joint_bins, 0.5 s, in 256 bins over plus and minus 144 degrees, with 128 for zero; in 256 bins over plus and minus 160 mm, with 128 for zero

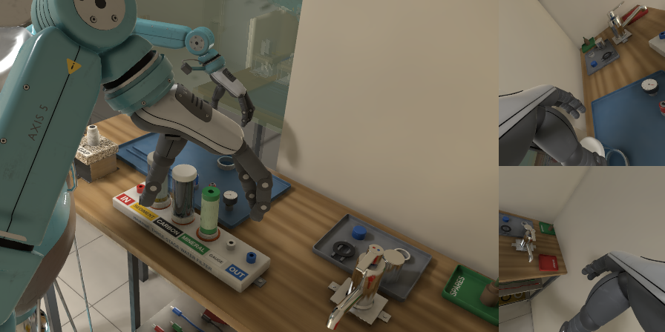R joints 101 57 -43 113 82 -115 47, 418 -302 466, 0 0 -100, 100 -1 0, 96, tips 15 -12 123, 21 106 124, 4 106 125. L joints 37 84 -34 98 91 -53 -10, 466 460 185, 0 -1 -100, -94 33 0, 75, tips 15 -2 125, 24 -91 126, 7 -91 126. Torso joints 373. Base. Camera 425 -706 771, 8 84 -53, 99 -3 10

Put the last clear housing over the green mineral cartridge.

128 128 128 128 128 128 128 255 128 128 128 128 128 128 128 128 128 126 128 127 125 125 131 132 198 128 128 128 128 128 128 128 128 128 128 128 128 128
